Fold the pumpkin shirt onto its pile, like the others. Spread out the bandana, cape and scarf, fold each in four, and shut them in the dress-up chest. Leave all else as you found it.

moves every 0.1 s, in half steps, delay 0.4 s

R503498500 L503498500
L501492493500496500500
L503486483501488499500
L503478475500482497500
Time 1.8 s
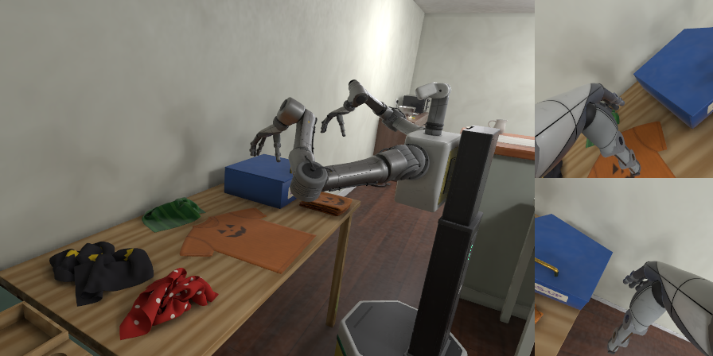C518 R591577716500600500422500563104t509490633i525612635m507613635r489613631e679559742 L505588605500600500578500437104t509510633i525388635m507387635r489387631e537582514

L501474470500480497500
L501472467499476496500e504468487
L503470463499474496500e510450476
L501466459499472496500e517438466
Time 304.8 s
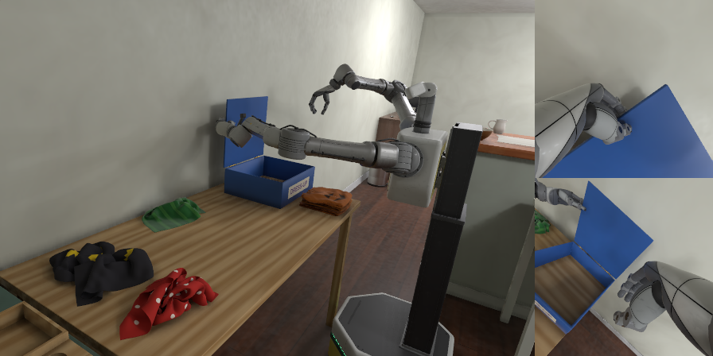C518 R570553725499600500406499534027t515529634i525572636m506573635r489574631e677521747 L457568677518499598598504482004t518454633i524433635m506433635r489432630e527561555

L500496500t494488495
L497496503499500499500t494488495
L494496503497498497500t494488495
L494496503497498494500t494488495
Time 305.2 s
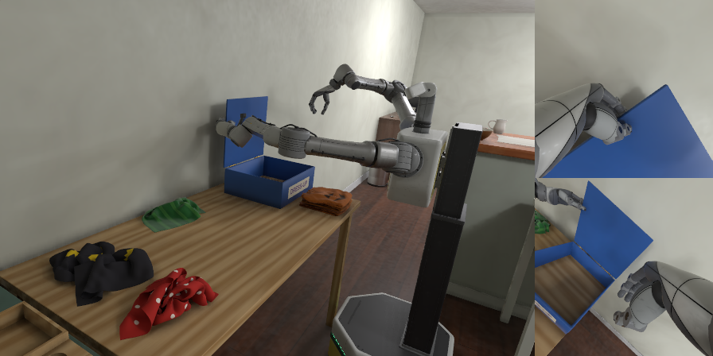C518 R570553725499600500406499534027t515529634i525572636m506573635r489574631e677521747 L456567677517499598598504483004t518454633i524433635m506433635r489432630e527561555

L494496503497500494500t494488495
L493496504497500494500t494488495
L492496503497500494500t494488495
L492496503496500496500t494488495
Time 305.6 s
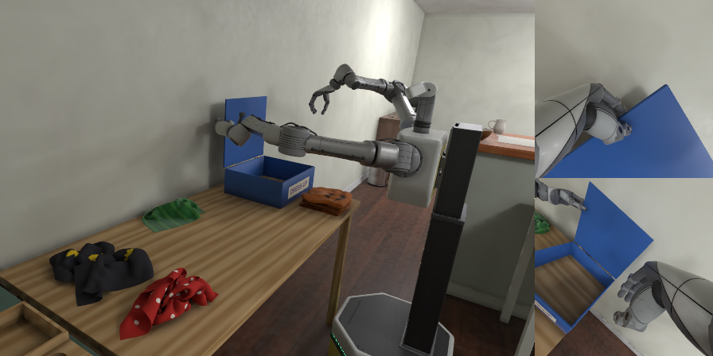C518 R570553725499600500406499534027t515529634i525572636m506573635r489574631e677521747 L455567678517500599599501483004t518454633i524433635m506433635r489432630e527560556

L493496504496498496500t494487495
L492496503497498494500t493488495
L493496501t493488495
L492498503497500497500t493488495
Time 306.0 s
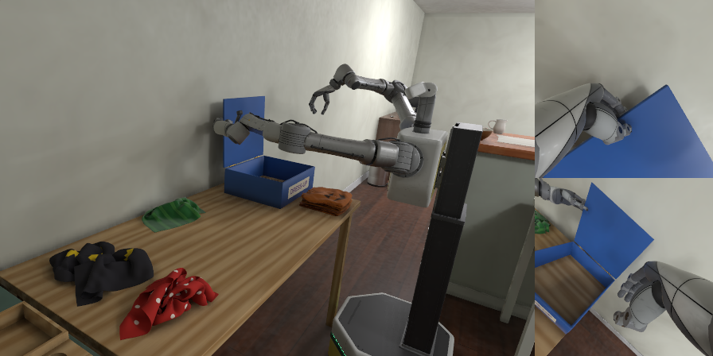C518 R570553725499600500406499534027t515529634i525572636m506573635r489574631e677521747 L453568679518501598598497482004t518454633i524434635m506433635r489432630e527558559

L492498503496500496500t493488495
L493496501497498494500t493488495
L494498503497498494500t493488495
L492498503497500494500t493488495
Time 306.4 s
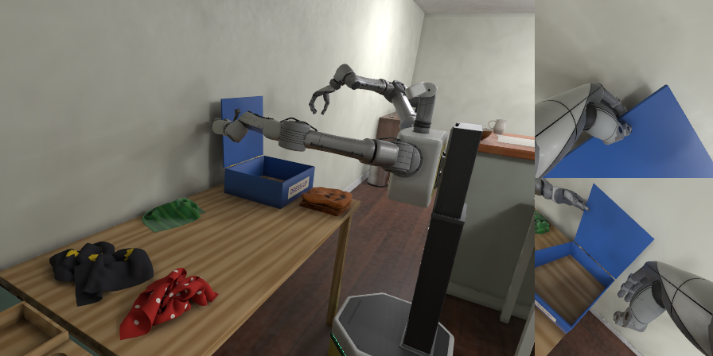C518 R570553725499600500406499534027t515529634i525572636m506573635r489574631e677521747 L451568680517502598598493483004t518454633i524434635m506433635r489432630e527556562

L492498503497500494500t493488495
L492498503496498496500t493488495
L493498501496498496500t493488495e500508517
L493498501497500494500t493488495e499514521
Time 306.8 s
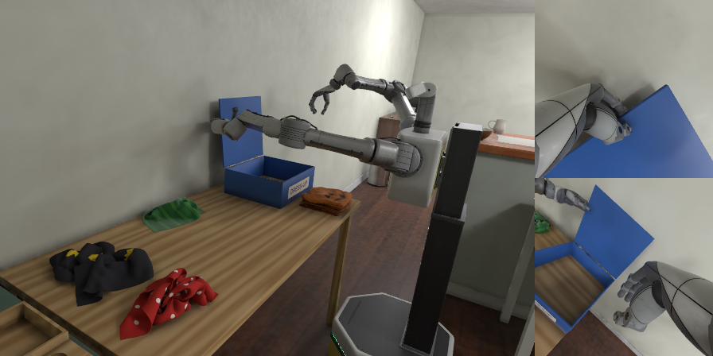C518 R570553725499600500406499534027t515529634i525572636m506573635r489574631e677521747 L449568682517504598598489483004t518454633i524434635m506433635r489432630e527555565

L493498501499500496500t493488495
L492498503499498496500t494487495
L504496496500498500500t494486494i500503499m500502499r500501500
Lt494485494i500502499
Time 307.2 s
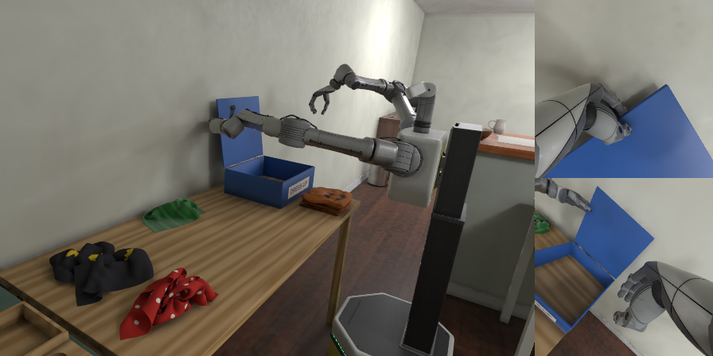C518 R570553725499600500406499534027t515529634i525572636m506573635r489574631e677521747 L447568683518506598597485483004t518454633i524434635m506433635r489432630e527554568

Lt494486494
Lt494487495i500504499r500503499
Lt494487495
L503498497t493488495
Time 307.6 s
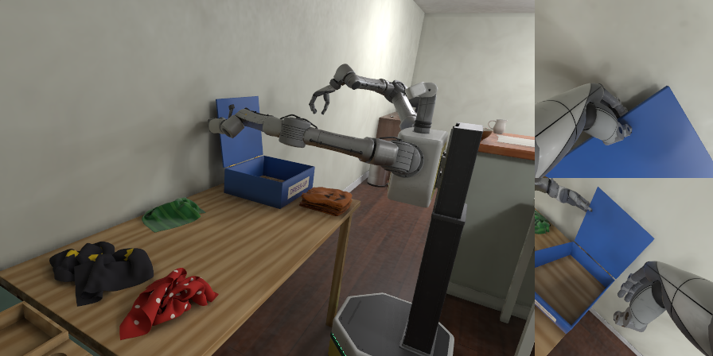C518 R570553725499600500406499534027t515529634i525572636m506573635r489574631e677521747 L447568683518506598597484484004t518454633i525434635m506433635r489432631e528554569

L503498497499500499500t493488495
Lt493488495
Lt493488495
Lt493488495
Lt493488495
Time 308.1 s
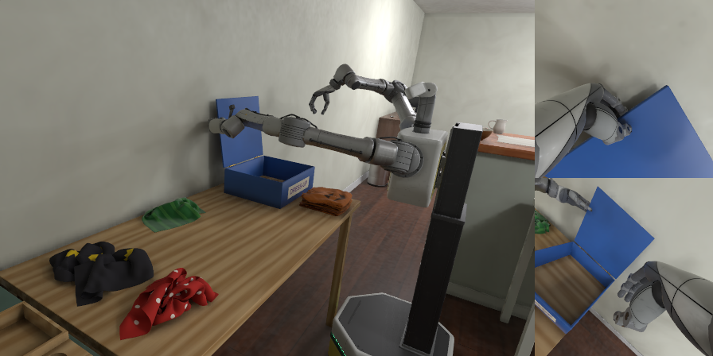C518 R570553725499600500406499534027t515529634i525572636m506573635r489574631e677521747 L447568683517506598597484484004t518454633i525434635m506433635r489432631e527554569

Lt496493497i500503499m500502499r500502499
Lt500499500i500501500m500501500r500501500
Lt500501500i500499500m500499500r500499500
hold
Lt500501500i500499500m500499500r500499500
Li500498500m500498500r500499500
Lt499504500i500495500m500495500r500496500
Lt498514500i500492500m500492500r500492500
Lt497517501i500490500m500490500r500489500
Lt498515501r500491500
Li499497500m500497500r499496500
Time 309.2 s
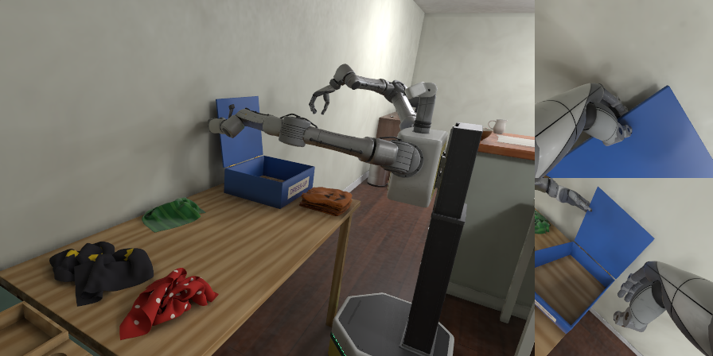C518 R570553725499600500406499534027t515529634i525572636m506573635r489574631e677521747 L447568683518507598597483484008t518456633i525432636m506431635r489430631e528553569

Li499501500
Li500502500m500502500r500502500
Lt500501500r500503500
hold
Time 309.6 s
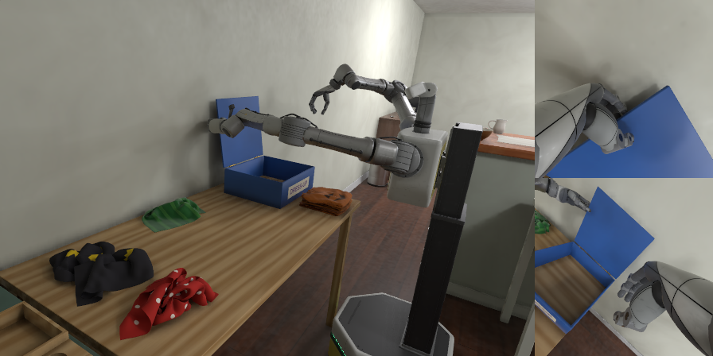C518 R570553725499600500406499534027t515529634i525572636m506573635r489574631e677521747 L447568683518507598597483484035t515472634i525421635m506421635r489419631e528553569

Lr500502500
hold
hold
hold
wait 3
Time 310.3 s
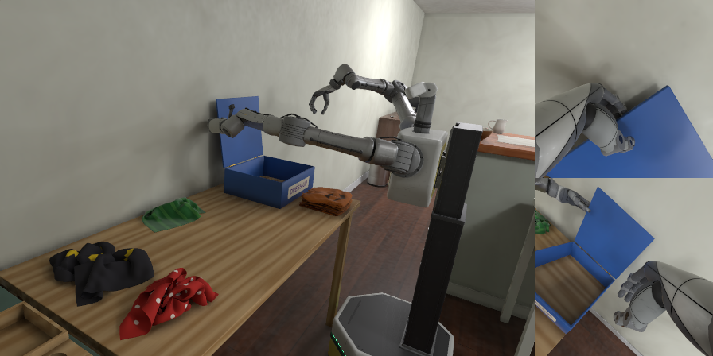C518 R570553725499600500406499534027t515529634i525572636m506573635r489574631e677521747 L447568683518507598597483484037t514476634i525423635m506422635r489422631e528553569

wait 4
L494500486
L484500470
L471500452501500501500
L469498444
L467500442
L473498451500502503500
L481496462497504511500
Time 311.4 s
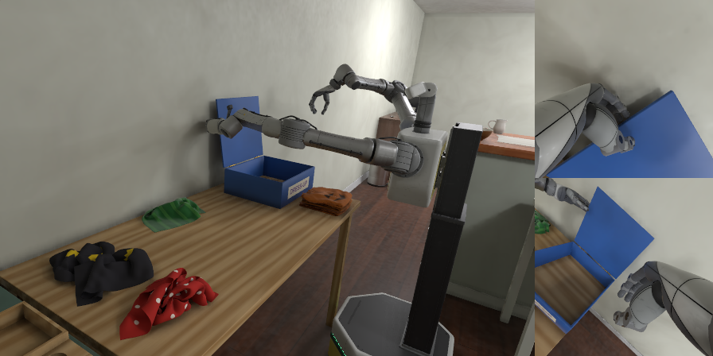C518 R570553725499600500406499534027t515529634i525572636m506573635r489574631e677521747 L444569679518507598597483484037t514476634i525423635m506422635r489422631e527555568

L489496472496506521500
L494496475493508527500
L496496476492508525500
L497492475492508525500
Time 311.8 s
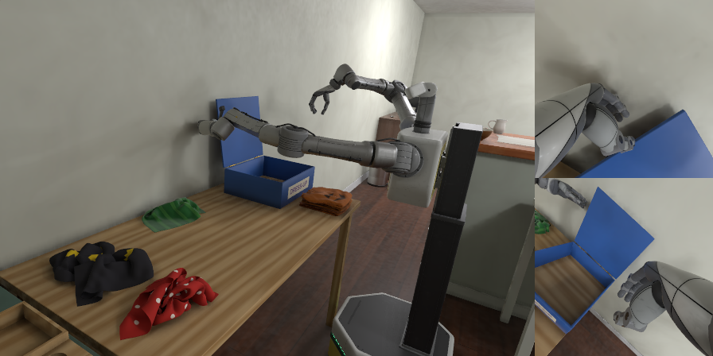C518 R570553725499600500406499534027t515529634i525572636m506573635r489574631e677521747 L437569668518507598597485483037t514476634i525423635m506422635r489422631e526562564

L501492476493506527500
L503494477493506527500
L504492476492508525500
L504492476492508525500
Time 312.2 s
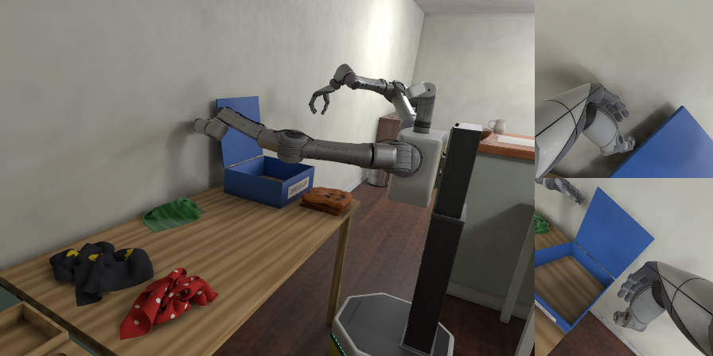C518 R570553725499600500406499534027t515529634i525572636m506573635r489574631e677521747 L435569663522516596597502478037t514476634i525423635m506422635r489422631e526566565

L508490477492508525500
L510492476492508525500
L511490474492508525500
L513492476493508527500
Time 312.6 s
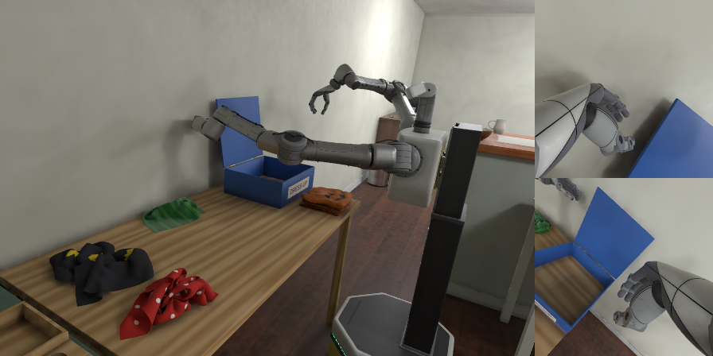C518 R570553725499600500406499534027t515529634i525572636m506573635r489574631e677521747 L434568658523526594594519472037t514476634i525423635m506422635r489422631e526568565

L514492477494508525500
L515492476493508524500
L515490476492506525500e501496484
L520490477492508525500e500496486
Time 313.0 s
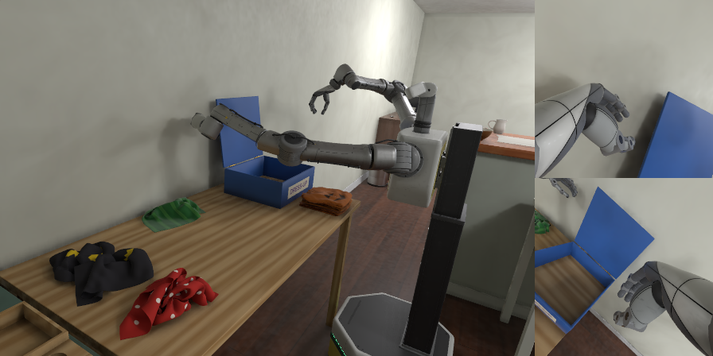C518 R570553725499600500406499534027t515529634i525572636m506573635r489574631e677521747 L435567653522536591587534465037t514476634i525423635m506422635r489422631e526568563

L520490477492508525500e499496487
L521492479492508525500
L520492477492508525500
L521492479492508525500
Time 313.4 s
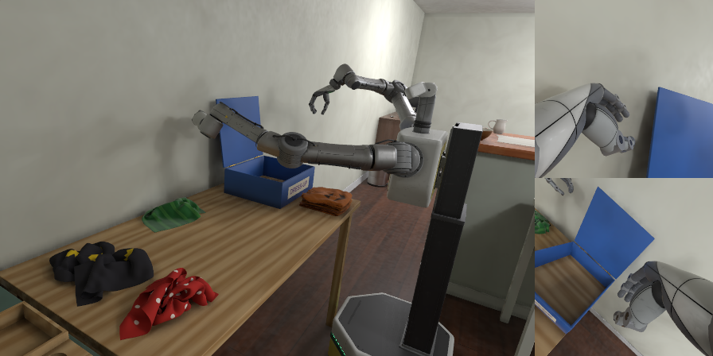C518 R570553725499600500406499534027t515529634i525572636m506573635r489574631e677521747 L437567649518545587578547459037t514476634i525423635m506422635r489422631e526568559

L521490479492508525500
L524492479492508525500
L525490480492508525500
L524490481493508527500
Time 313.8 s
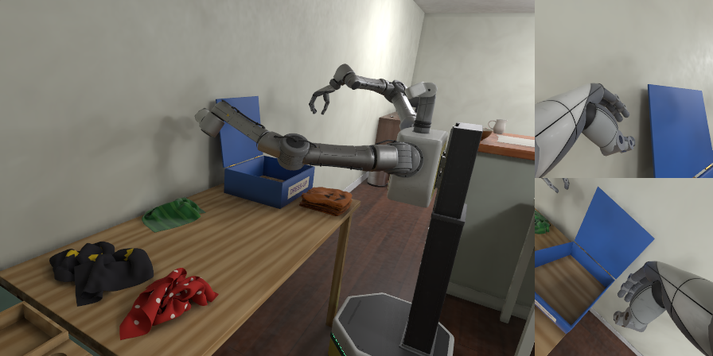C518 R570553725499600500406499534027t515529634i525572636m506573635r489574631e677521747 L441566644514554583565558451037t514476634i525423635m506422635r489422631e527569553

L525492483493508524500
L527492481493508524500
L528492483492508525500
L527494481492508525500
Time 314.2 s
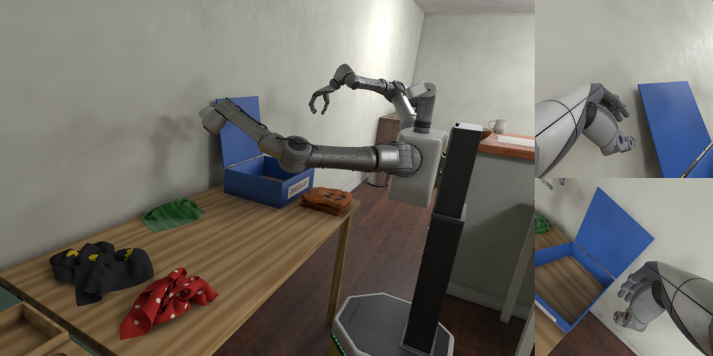C518 R570553725499600500406499534027t515529634i525572636m506573635r489574631e677521747 L445564640507561579551566444037t514476634i525423635m506422635r489422631e528569546

L527492484492508525500
L527492484492508525500e504496482
L528494486492508525500e503494480
L528492486490506521500
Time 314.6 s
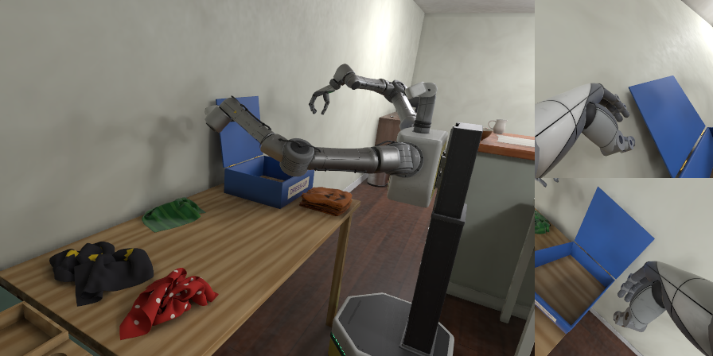C518 R570553725499600500406499534027t515529634i525572636m506573635r489574631e677521747 L449564636499566575535570438037t514476634i525423635m506422635r489422631e529570540

L530492487489502514500
L530494487484494504500
L531494489480488494500
L534492489479486490500
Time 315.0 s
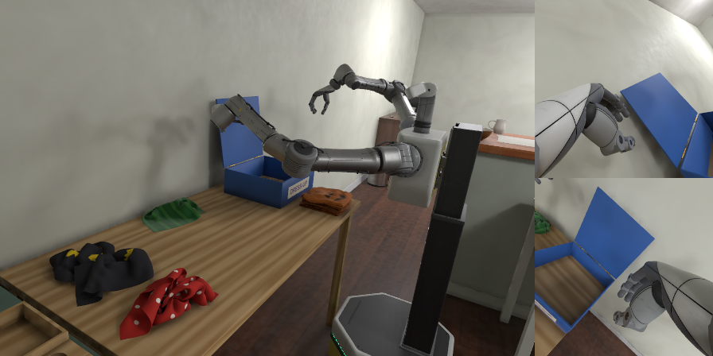C518 R570552725499600500406499534027t515529634i525572636m506573635r489574631e677521747 L454563632490570571518571432037t514476634i525423635m506422635r489422631e531570534

L537490489480484489500
L537492489482484490500
L538492487482484490500
L538494487479484490500
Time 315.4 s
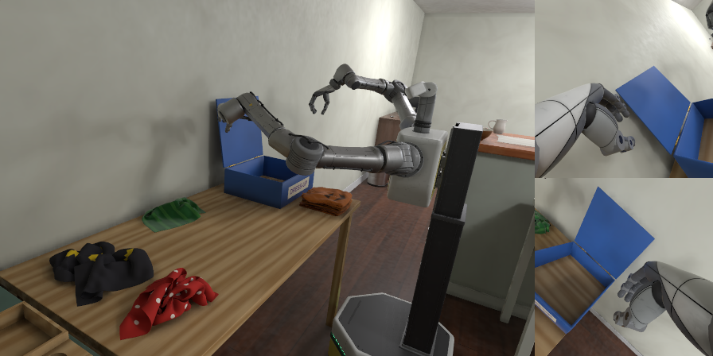C518 R570553725499600500406499534027t515529634i525572636m506573635r489574631e677521747 L459562630486578561521563425037t514476634i525423635m506422635r489422631e533565526

L541494487479484490500
L542492488479484490500e514462491
L544492487479484490500
L545492488479484490500
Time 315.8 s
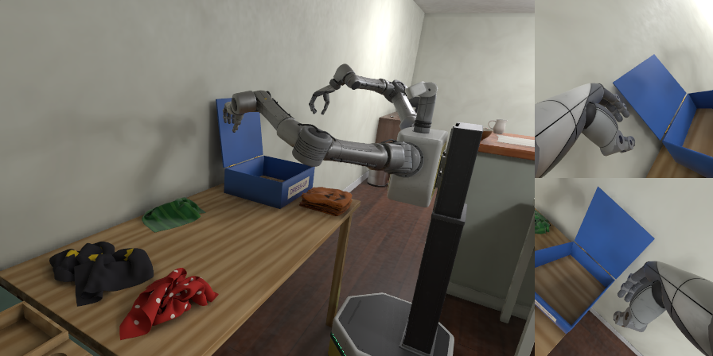C518 R570553725499600500406499534027t515529634i525572636m506573635r489574631e677521747 L467562626486587548535550421037t514476634i525423635m506422635r489422631e538555520

L545494488480484489500
L547494490480484489500
L548494488479484490500
L548494488479484490500
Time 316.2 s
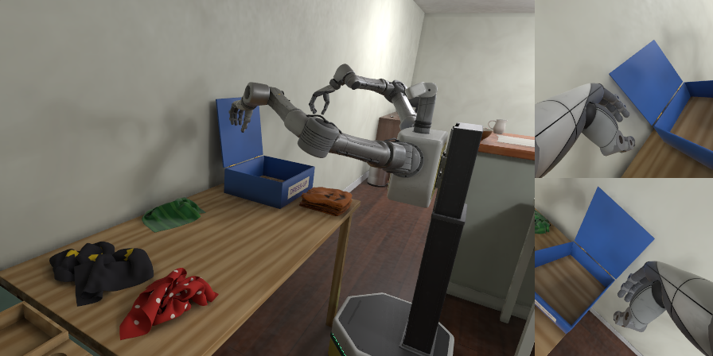C518 R570553725499600500406499534027t515529634i525572636m506573635r489574631e677521747 L475561623488594533548534419037t514476634i525423635m506422635r489422631e541547517

L548494488479484490500
L547496490480484489500
L542496491482486490500
L534496494486490492500
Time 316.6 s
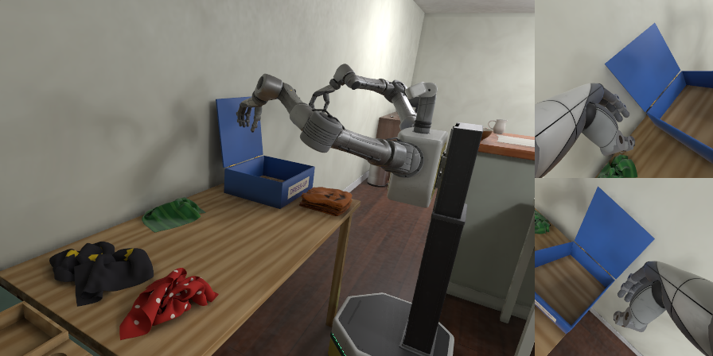C518 R570553725499600500406499534027t515529634i525572636m506573635r489574631e677521747 L485561620492598518560519422037t514476634i525423635m506422635r489422631e543543516

L527496496490494496500
L517496497494496497500
hold
hold
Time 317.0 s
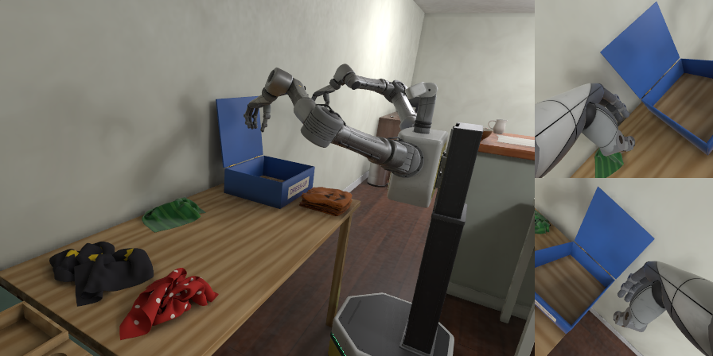C518 R570553725499600500406499534027t515529634i525572636m506573635r489574631e677521747 L494560618498600504569504428037t514476634i525423635m506422635r489422631e543539518

hold
hold
hold
L501500501
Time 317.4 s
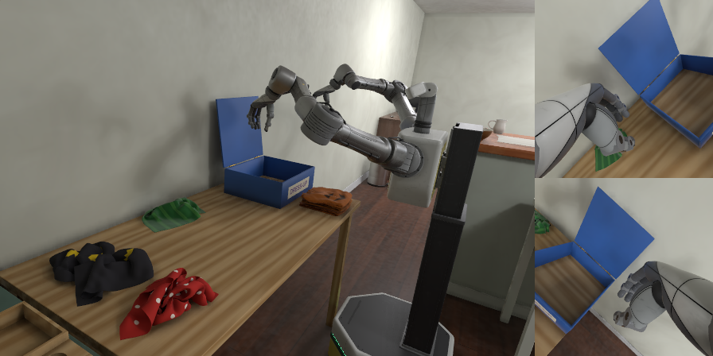C518 R570553725499600500406499534027t515529634i525572636m506573635r489574631e677521747 L496560617500600500571500429037t514476634i525423635m506422635r489422631e543538519

hold
hold
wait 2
B500502500
B499507500
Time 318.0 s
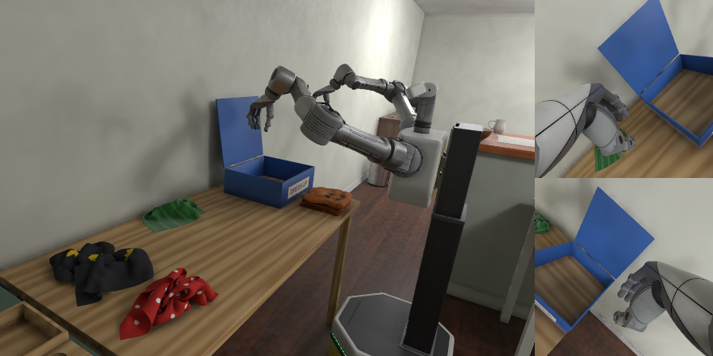C518 R570553725499600500406499534027t515529634i525572636m506573635r489574631e677521747 L496560617500600500571500429037t514476634i525423635m506422635r489422631e543538519

B498512500
B498517500
B498523500
B497528500
B496532500
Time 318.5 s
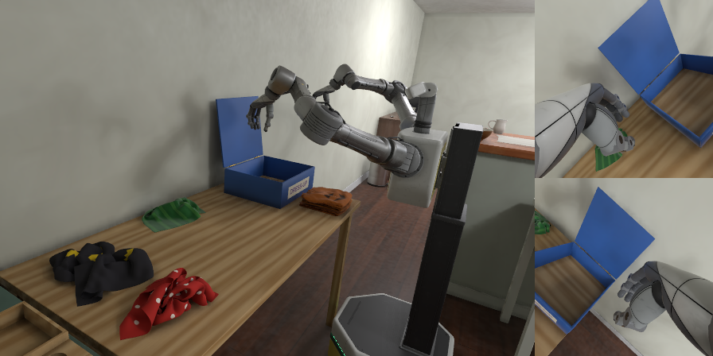C518 R570553724499600500406499534027t515529634i525572636m506573635r489574631e676521746 L496560616500600500571500429037t514476634i525423635m506422635r489422631e542538518

B496536500
B495542499
B494546499
L500500494 B494550500
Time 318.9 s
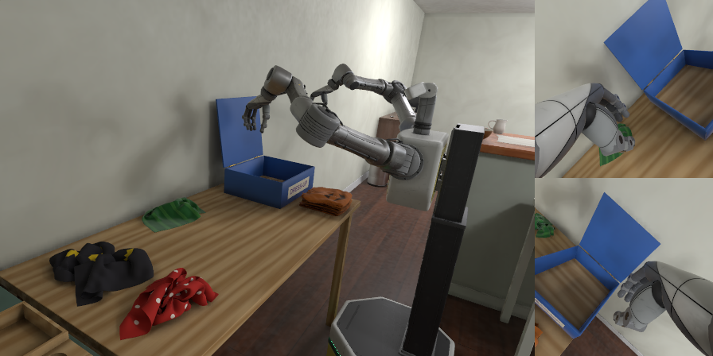C518 R565553714499600500406499534027t515529634i525572636m506573635r489574631e673521738 L491560607500600500571500429037t514476634i525423635m506422635r489422631e539538510

B494553500
B494557500
B493561500
B492564500
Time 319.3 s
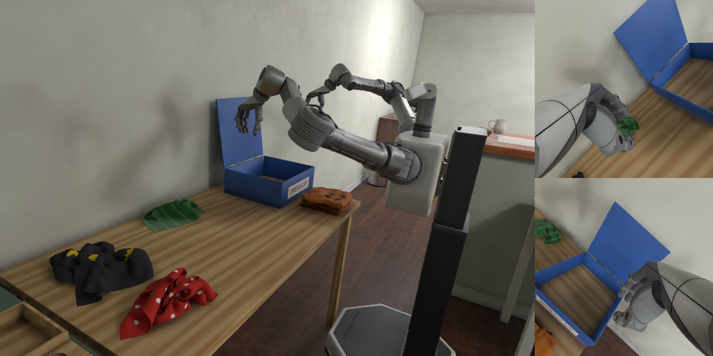C518 R558553698499600500406499534027t515529634i525572636m506573635r489574631e666521722 L484560590500600500571500429037t514476634i525423635m506422635r489422631e532538494

B492566500
B492568500
B492571499
B492573499
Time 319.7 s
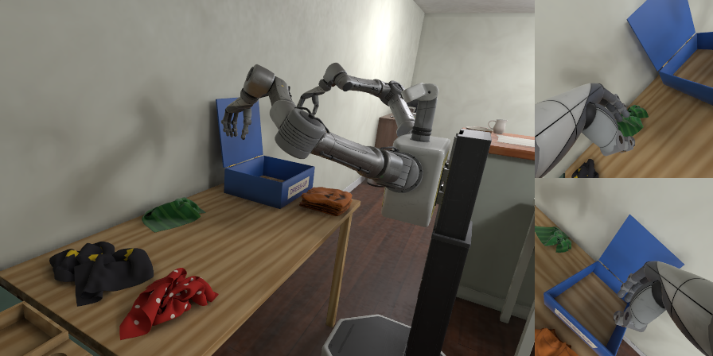C518 R548553676499600500406499534027t515529634i525572636m506573635r489574631e656521700 L474560568500600500571500429037t514476634i525423635m506422635r489422631e522538472

B491575500
B491576500
B491577500
B491577500
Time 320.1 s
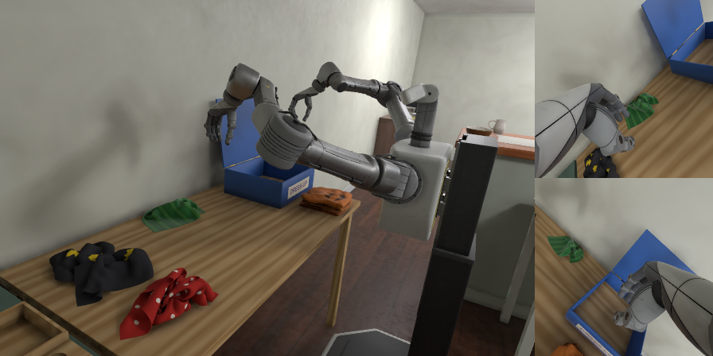C518 R537553649499600500406499534027t515529634i525572636m506573635r489574631e645521674 L463560541500600500570500429037t514476634i525423635m506422635r489422631e511538446

B491577500
B491577499
B491576499
B491575500
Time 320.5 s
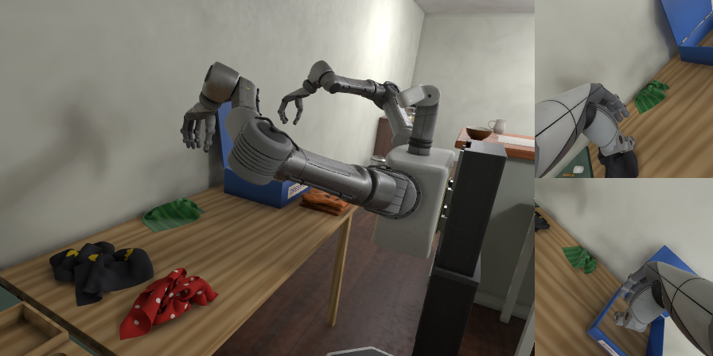C518 R524553619499600500406499534027t515529634i525572636m506573635r489574631e632521644 L450560511500600500571500429037t514476634i525423635m506422635r489422631e498538417

B492574500
B492573500
B492570500
B492568500
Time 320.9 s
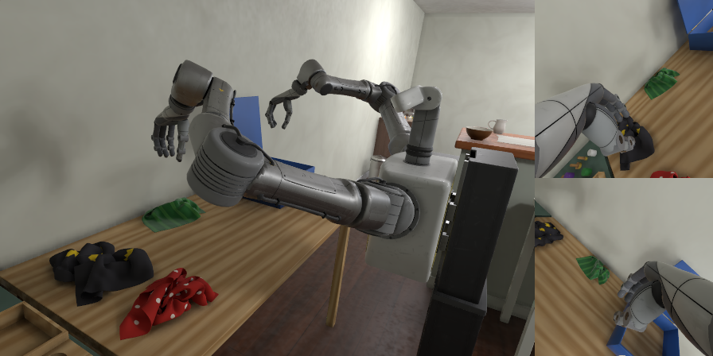C518 R511553589499600500406499535027t515529634i525572636m506573635r489574631e619521615 L436560482500600500570500429037t514476634i525423635m506422635r489422631e484538387

B492565499
B493562499
B493559500
B493556500
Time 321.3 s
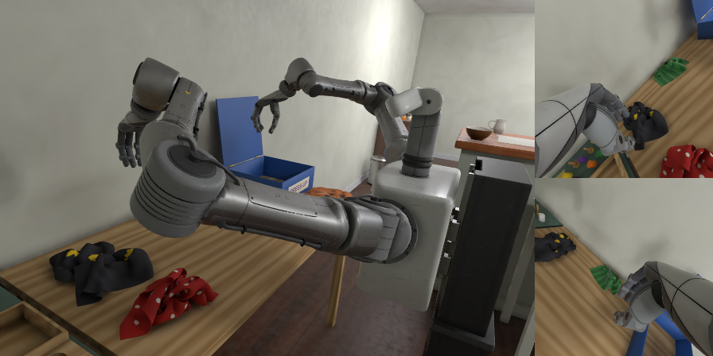C518 R498553561500600500406499535027t515529634i525572636m506573635r489574631e607521586 L424560454500600501570500429037t514476634i525423635m506422635r489422631e472538359

B494552500
B495548500
B495544500
B495540500
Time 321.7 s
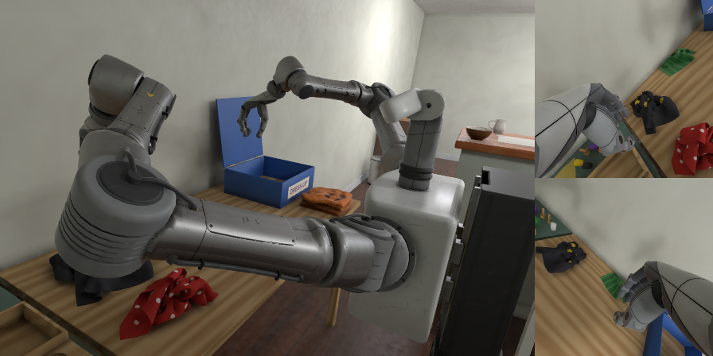C518 R488553538499600500406499535027t515529634i525572636m506573635r489574631e596521562 L413560430500600500570500429037t514476634i525423635m506422635r489422631e461538335

B496535500
B496530500
B497525500
B498521500
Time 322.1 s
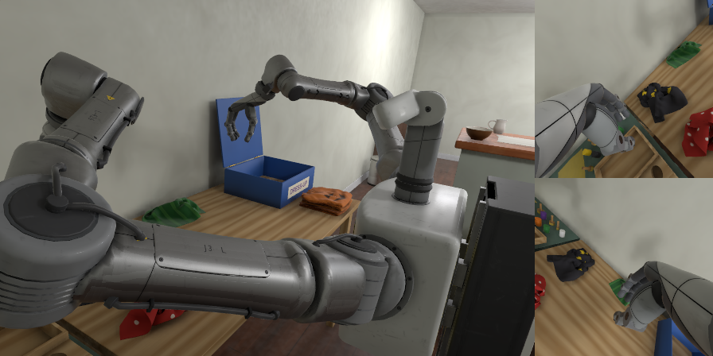C518 R480553519500600501406499535027t515529634i525572636m506573635r489574631e588521543 L405560412500600501570500429037t514476634i525423635m506422635r489422631e452538316

B498515499
B499510499
hold
hold
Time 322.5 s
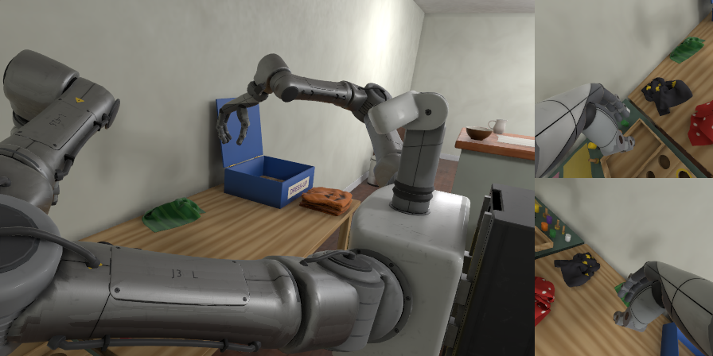C518 R475552508499600501406499535027t515529634i525572636m506573635r489574631e583521531 L400560401500600501570500429037t514476634i525423635m506422635r489422631e447538304

hold
hold
hold
hold
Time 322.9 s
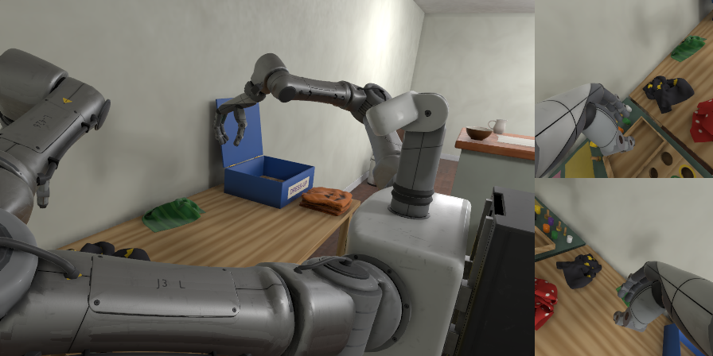C518 R473552505499600501406499535027t515529634i525572636m506573635r489574631e581521527 L399560398500600501570500429037t514476634i525423635m506422635r489422631e445538300

hold
hold
R497512494499498499500t500498500i500501500m500501500r500501500 L507508504499500499500t500501500i500499500
R490526487500496497500t499495500i500505500m500505500r500504500 L513520510497502497500t499503500i500497500m500497500r500497500
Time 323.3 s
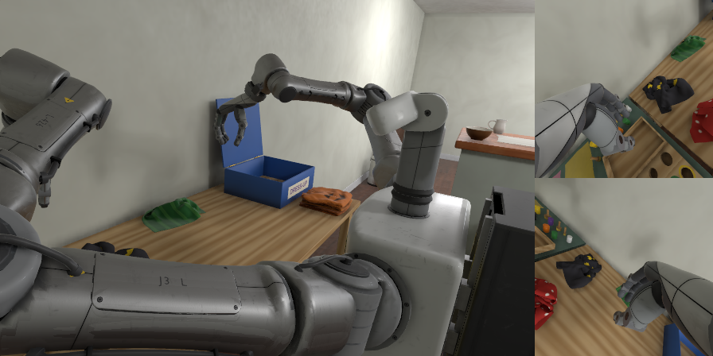C518 R474553505499600500406499535027t515529634i525572636m506573635r489574631e581521527 L399560398500600500570500429037t514476634i525423635m506422635r489422631e445538300

R483540480499494496500t499492500i500508500m500508500r500508500 L518532515497502497500
R477548475497494494500i500507500 L520540520496502496500
R476558470499492493500 L523546523494504494500
R473564468499492493500 L527550524494506494500
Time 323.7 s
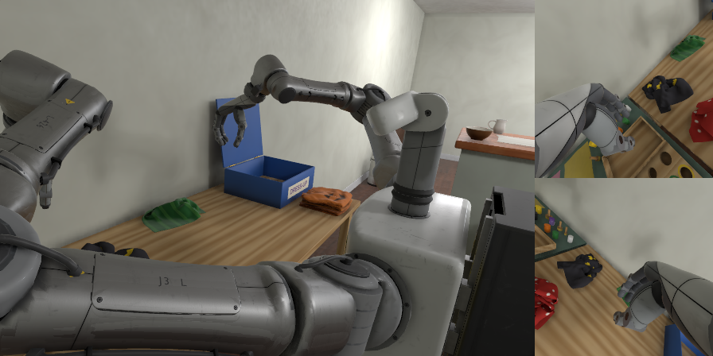C518 R473554505500600500406500534029t515528634i525573636m506573635r489574631e580521527 L400561399501600500570499429038t514477634i525422635m506422635r489422631e445538300

R473566468497492492500 L528552525494504494500
R473566468497492492500e449514497 L528552525493504496500
R472566469497490492500 L527554527493504496500
R470564468497490494500 L528552525494504494500
